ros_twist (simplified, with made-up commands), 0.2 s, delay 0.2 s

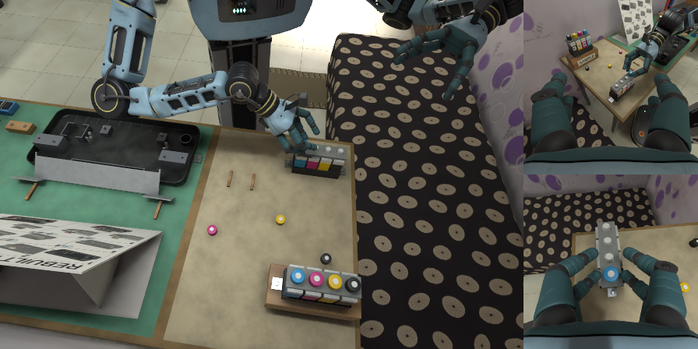R 411 48 121, 38 65 -66, 86 -50 0, 32, tips 19 -24 131, 19 24 131, -19 22 130, -19 -22 130. L 421 279 291, 32 -85 -41, -94 -35 1, 112, tips 19 66 131, 19 -66 131, -19 -66 131, -19 66 131. Base. Camera 785 -204 679, -48 17 -86, 29 96 3

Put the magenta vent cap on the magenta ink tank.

right_twist: {linear: {x: 0.021, y: -0.040, z: 0.080}, angular: {x: 0.00, y: 0.00, z: -0.04}}
right_gripper: {position: 0.032}
right_thumb: {thumb_x: 0.000, thumb_y: 0.000, thumb_z: 0.000}
right_index: {index_x: 0.000, index_y: 0.000, index_z: 0.000}
right_middle: {middle_x: 0.000, middle_y: 0.003, middle_z: 0.005}
right_ring: {ring_x: 0.000, ring_y: 0.000, ring_z: 0.000}
left_twist: {linear: {x: 0.000, y: 0.000, z: 0.000}, angular: {x: 0.00, y: 0.00, z: 0.00}}
left_gripper: {position: 0.112}
left_thumb: {thumb_x: 0.000, thumb_y: 0.000, thumb_z: 0.000}
left_index: {index_x: 0.000, index_y: 0.000, index_z: 0.000}
left_middle: {middle_x: 0.000, middle_y: 0.000, middle_z: 0.000}
left_ring: {ring_x: 0.000, ring_y: 0.000, ring_z: 0.000}
cmd_vel: {linear: {x: 0.000, y: 0.000}, angular: {z: 0.00}}
